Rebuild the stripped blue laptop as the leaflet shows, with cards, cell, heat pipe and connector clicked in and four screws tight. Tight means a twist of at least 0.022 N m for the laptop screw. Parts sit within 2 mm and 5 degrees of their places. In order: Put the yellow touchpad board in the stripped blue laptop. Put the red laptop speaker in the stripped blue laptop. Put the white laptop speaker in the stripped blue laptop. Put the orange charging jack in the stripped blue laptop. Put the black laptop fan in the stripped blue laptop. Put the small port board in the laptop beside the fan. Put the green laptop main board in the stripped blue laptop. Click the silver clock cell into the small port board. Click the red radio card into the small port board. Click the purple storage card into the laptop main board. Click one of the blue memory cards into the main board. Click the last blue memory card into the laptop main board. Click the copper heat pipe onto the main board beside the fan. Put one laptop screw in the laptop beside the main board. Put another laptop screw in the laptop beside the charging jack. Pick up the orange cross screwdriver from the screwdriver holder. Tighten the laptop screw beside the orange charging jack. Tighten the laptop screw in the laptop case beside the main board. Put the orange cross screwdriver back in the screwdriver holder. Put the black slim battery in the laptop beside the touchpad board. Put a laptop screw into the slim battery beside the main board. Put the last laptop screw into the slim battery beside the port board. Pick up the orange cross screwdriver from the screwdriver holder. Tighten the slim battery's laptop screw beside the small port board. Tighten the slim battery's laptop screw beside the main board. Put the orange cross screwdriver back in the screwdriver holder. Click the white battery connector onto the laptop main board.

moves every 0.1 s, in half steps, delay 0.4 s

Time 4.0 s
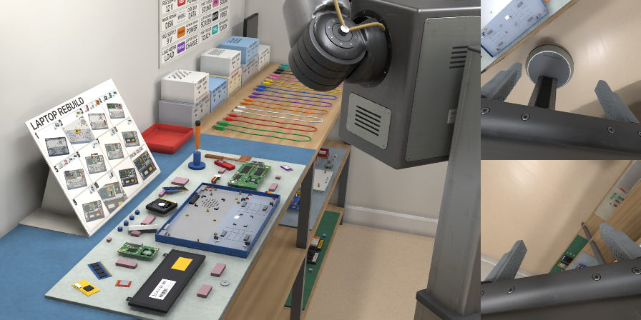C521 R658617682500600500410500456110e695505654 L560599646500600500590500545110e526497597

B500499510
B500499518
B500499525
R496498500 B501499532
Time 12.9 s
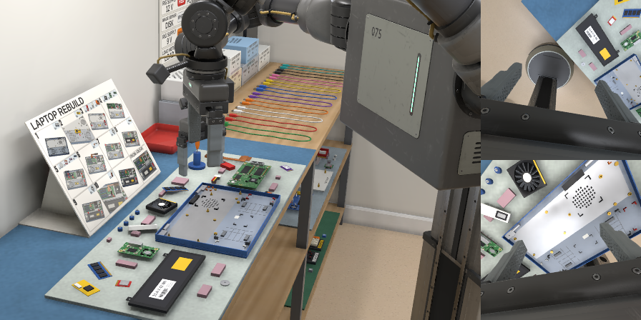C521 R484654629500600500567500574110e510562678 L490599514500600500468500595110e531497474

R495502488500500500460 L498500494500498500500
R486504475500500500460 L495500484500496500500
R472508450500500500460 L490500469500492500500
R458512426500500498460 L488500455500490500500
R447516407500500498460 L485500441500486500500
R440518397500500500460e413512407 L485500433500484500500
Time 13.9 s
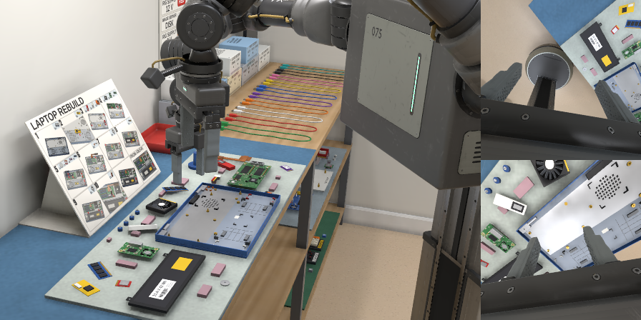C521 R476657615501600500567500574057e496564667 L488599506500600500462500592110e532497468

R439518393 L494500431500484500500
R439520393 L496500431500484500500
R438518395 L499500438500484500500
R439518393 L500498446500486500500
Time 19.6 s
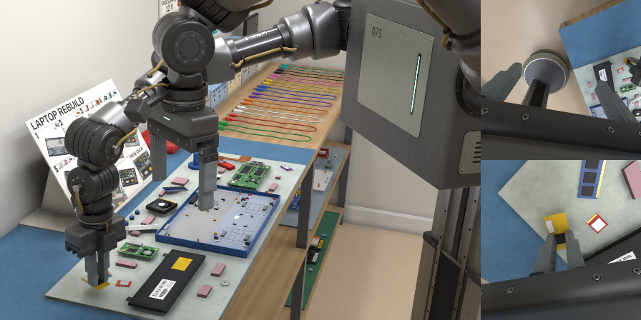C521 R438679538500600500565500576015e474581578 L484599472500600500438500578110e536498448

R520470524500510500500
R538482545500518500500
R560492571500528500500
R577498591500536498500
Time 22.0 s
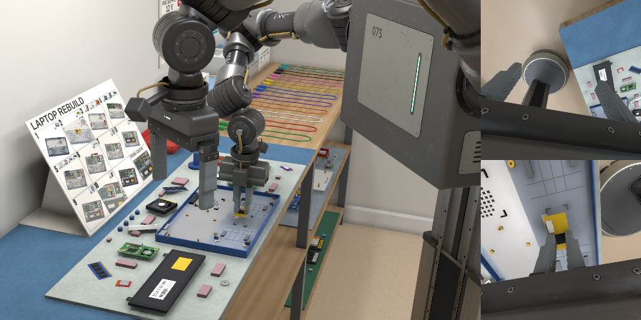C521 R510678619500600500596500472015e507578673 L484599473500600500438500578110e536498448

hold
hold
R500504498
R502508498
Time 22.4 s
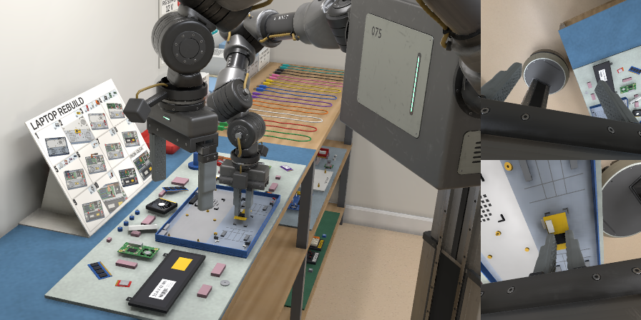C521 R510680619500600500596500472015e507578673 L484599472500600500438500578110e536498448

R502512498
R502514498500502500500
R502514498
R502512498
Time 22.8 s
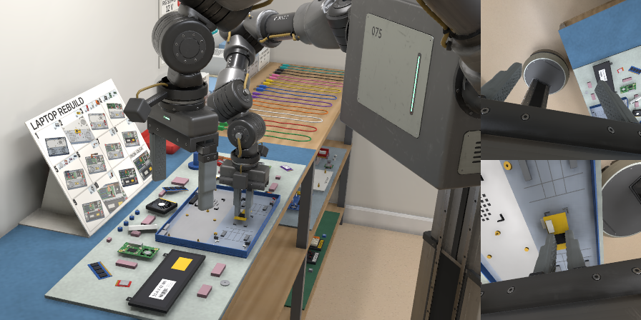C521 R510681619500600500596500472015e507579673 L484599472500600500438500578110e536498448

R500508500
R500506500
hold
hold
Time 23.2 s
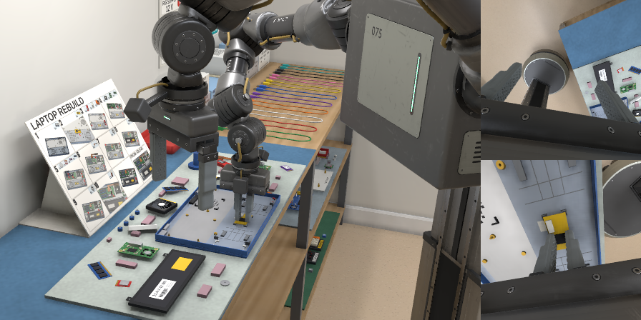C521 R510683619500600500596500471015e507580672 L484599473500600500438500578110e536498448

hold
hold
R500500500500500500515
R500500500500500500504
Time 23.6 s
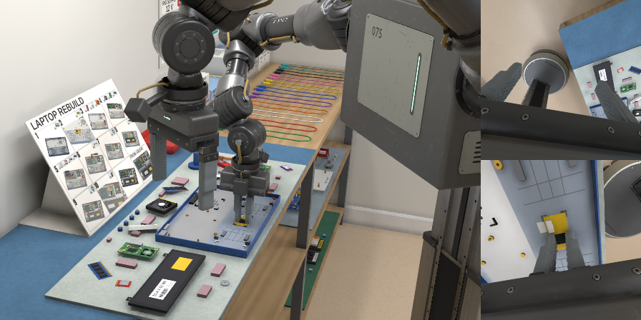C521 R510684619500600500596500471015e507581672 L484599472500600500438500578110e536498448

hold
hold
hold
hold
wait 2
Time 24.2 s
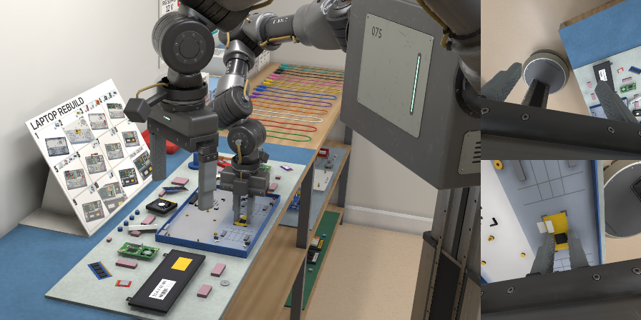C521 R510684619500600500596500471019e507581672 L484599472500600500438500578110e536498448

R500496500
R500488500
R500476500
R500466502
R499458510500502500500
R498454528500504500540
R493464560500510500540
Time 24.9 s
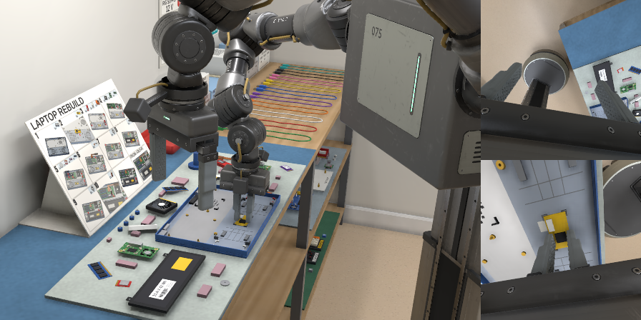C521 R510683619500600500596500471019e507580672 L484599473500600500438500578110e536498448

R489476589500514500540
R485484615500518500540
R483484629500520500530
R483482633500520500500
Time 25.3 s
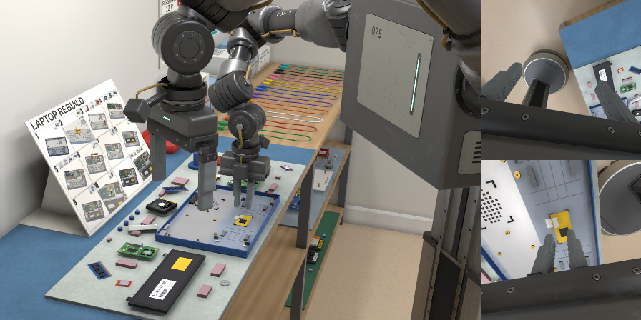C521 R510674622500600500595500469021e509575676 L484599472500600500438500578110e536498448

R481480635502520500500
R481480633502520500500
R481480633500522502500e561468517
R483482635500522502500e551478512
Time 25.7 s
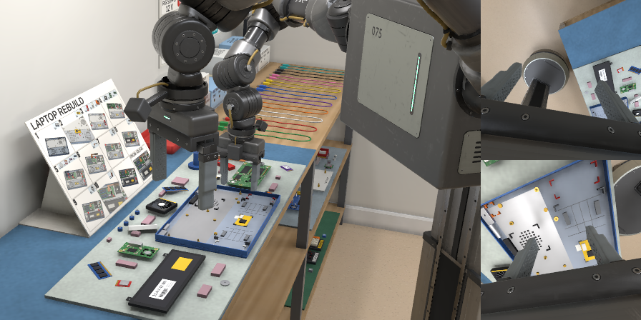C521 R507671646500600500590500457073e526564687 L484599473500600500438500578110e536498448

R481482635500522500500e534486507
R483482633502520500500e518492503
R481482631502520500500e510498503
R484484621502520500500
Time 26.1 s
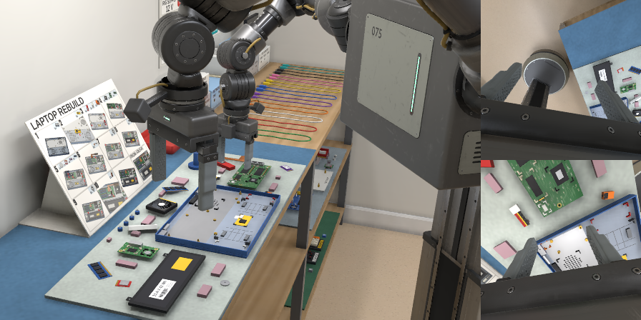C521 R503667672500600500583500445073e541554692 L484599472500600500438500578110e536498448

R485492607500518500500
R490514577502512500500
R492538548502508500500
R496566522
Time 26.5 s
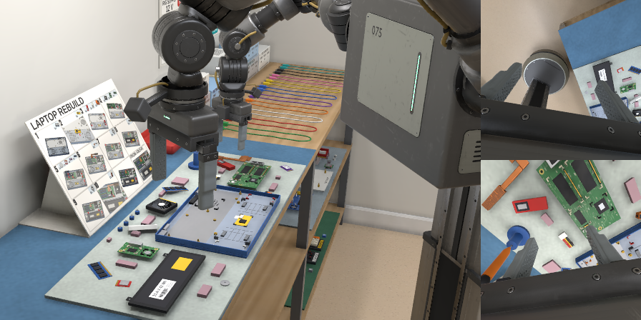C521 R500663699500600500575500434073e546552693 L484599473500600500438500578110e536498448

R498580506
R500568498
R502546498 L500500500
R502520500
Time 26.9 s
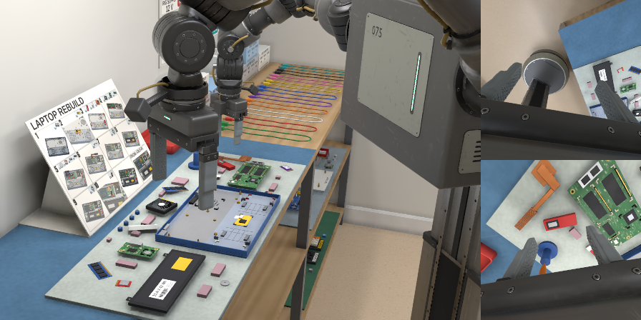C521 R498668713500600500569500428073e541555692 L484599473500600500438500578110e536498448

hold
R500500498
hold
hold
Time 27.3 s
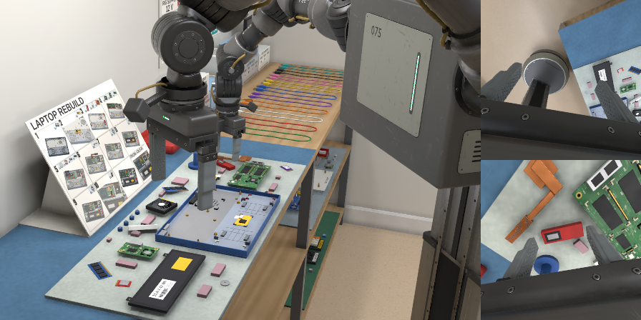C521 R498680714500600500569500428073e532562689 L484599473500600500438500578110e536498448

hold
hold
hold
R500504498
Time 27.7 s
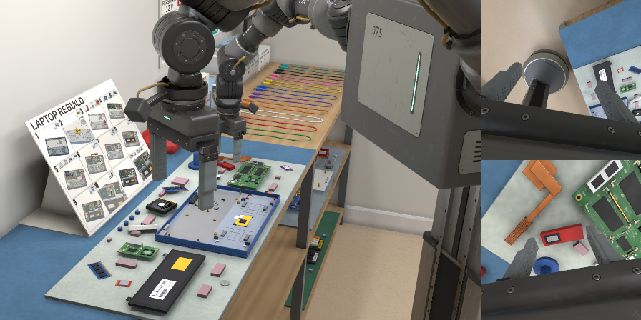C521 R498680713500600500569500428073e532562689 L484599473500600500438500578110e536498448

R498510498500500502500
R498518498
R500522500502500502500
R500522498
R500516498
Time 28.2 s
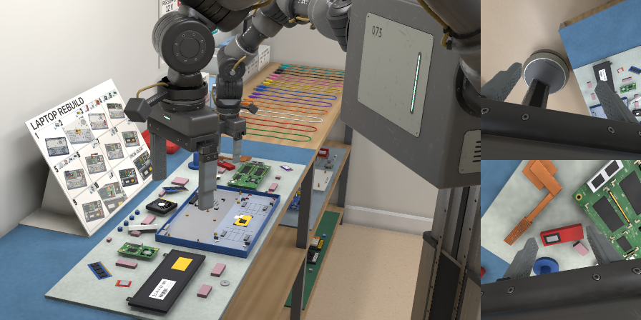C521 R498681713500600500569500428073e532562689 L484599473500600500438500578110e536498448

hold
hold
hold
R500500500500500500460
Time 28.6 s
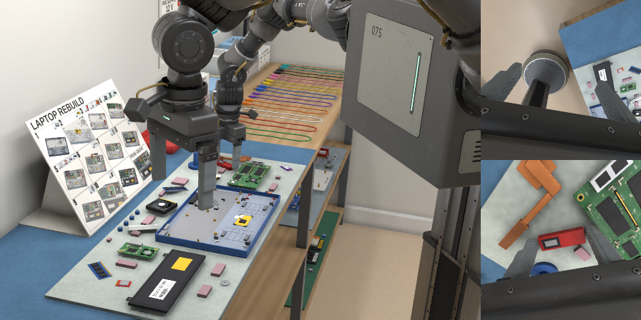C521 R497685713499600501569502428073e530564688 L484599473500600500438500578110e536498448

R500500500500500500460
R500500500500500500460
R500500500500500500460
R500500500500500500490
R500500500500500500490
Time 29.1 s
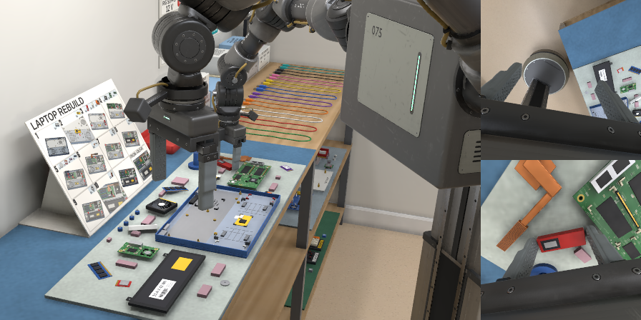C521 R498686713499600501569502428073e529565688 L484599473500600500438500578110e536498448

R500500500500500500490
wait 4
R500484500
R502468498500498500500
R514450495500488500500
R531442489500472500500
R560452481500446500500
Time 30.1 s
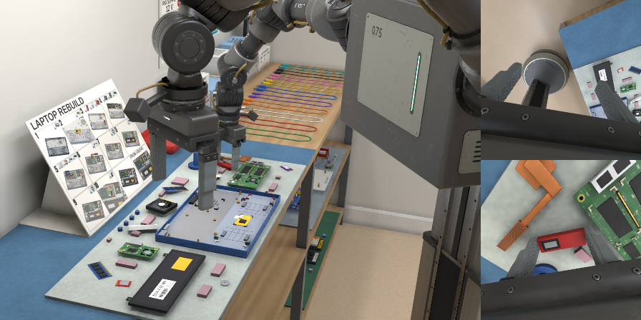C521 R498686713499600501569502428067e529565688 L484599473500600500438500578110e536498448

R585474473500424500500e573454518
R605492468500406500500
R613500465498396500500
R619500464498392500500
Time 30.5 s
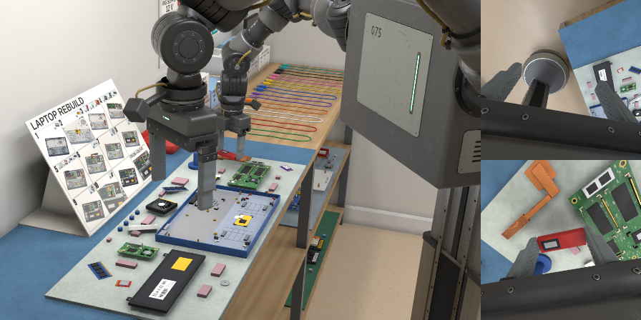C521 R501676712498600501578502437067e536559691 L484599473500600500438500578110e536498448

R618500462500392500500
R618498462500392500500e530464498
R614500461500392500500e522476500
R590500455500392500500e510484499
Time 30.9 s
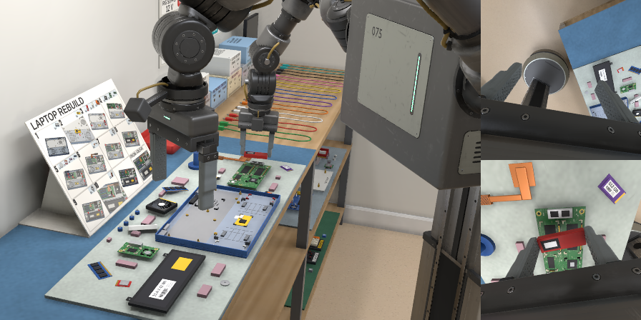C521 R522674705498600500600502498067e549550693 L484599473500600500438500578110e536498448

R558500449500392500500e494490498
R514500433500390500500e480498496
R474498424500392500500e478500498
R449500416500392500500e474508500
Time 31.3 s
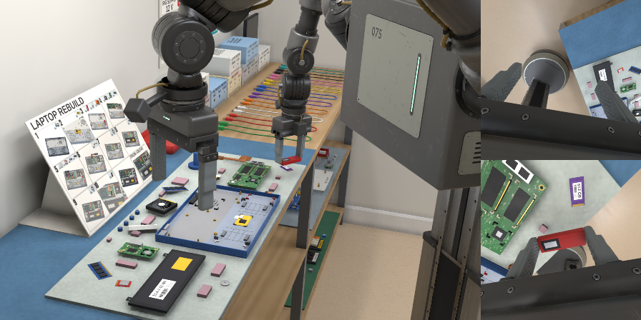C521 R545674697498600499575502566067e555543693 L484599472500600500438500578110e536498448

R437500413500392500500
R433502410500392500500
R433500412502394500500
R431500410502392500500
